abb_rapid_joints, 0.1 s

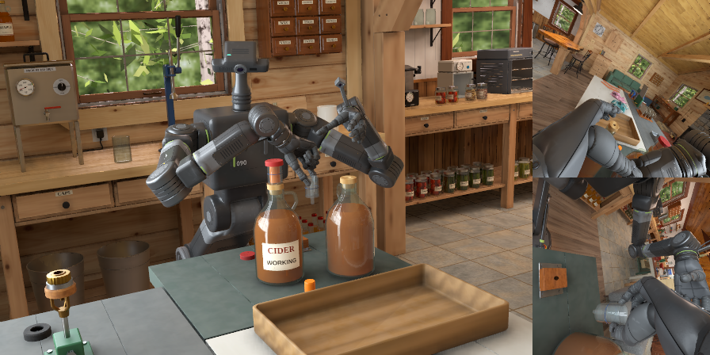R joints 83 28 -53 102 -79 79 116, 460 0 1004, 40 28 -87, -58 82 0, 19, tips 15 23 124, 15 70 125, 6 45 63, -10 41 57, -22 41 51. L joints 56 40 -21 134 50 -67 100, 472 78 1130, 26 -92 -29, -97 -23 -12, 96, tips 15 12 123, 21 -106 124, 4 -106 125, -13 -107 122, -28 -104 102. Torso joints 213. Base. Camera 1828 -832 1375, -87 44 -22, 46 88 -6
T_ROB_R: MoveAbsJ [82.7,28.4,-53.1,102.1,-79.4,79.1,115.7], vmax, fine, tool0;
T_ROB_R: g_MoveTo 19.1;
T_ROB_R: Set_thumb [15.1,23.0,124.2];
T_ROB_R: Set_index [15.3,69.5,125.4];
T_ROB_R: Set_middle [6.3,44.6,63.5];
T_ROB_R: Set_ring [-10.3,41.4,56.9];
T_ROB_R: Set_little [-21.6,40.9,51.4];
T_ROB_L: MoveAbsJ [56.4,39.6,-21.2,133.6,50.0,-67.0,100.4], vmax, fine, tool0;
T_ROB_L: g_MoveTo 96.0;
T_ROB_L: Set_thumb [15.0,12.0,123.1];
T_ROB_L: Set_index [21.1,-105.6,124.2];
T_ROB_L: Set_middle [4.0,-106.2,125.3];
T_ROB_L: Set_ring [-12.6,-106.9,121.5];
T_ROB_L: Set_little [-28.2,-104.4,102.2];
Set_torso [212.9];
Set_base [0.0,0.0,0.0];

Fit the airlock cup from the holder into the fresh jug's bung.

T_ROB_R: MoveAbsJ [89.6,25.1,-52.5,94.6,-79.3,81.3,119.2], vmax, fine, tool0;
T_ROB_R: g_MoveTo 4.0;
T_ROB_R: Set_thumb [15.8,36.5,121.4];
T_ROB_R: Set_index [16.7,55.1,121.4];
T_ROB_R: Set_middle [6.3,45.2,63.0];
T_ROB_R: Set_ring [-10.2,42.3,55.9];
T_ROB_R: Set_little [-21.4,41.4,50.8];
T_ROB_L: MoveAbsJ [56.4,39.7,-21.2,133.6,50.0,-67.0,100.4], vmax, fine, tool0;
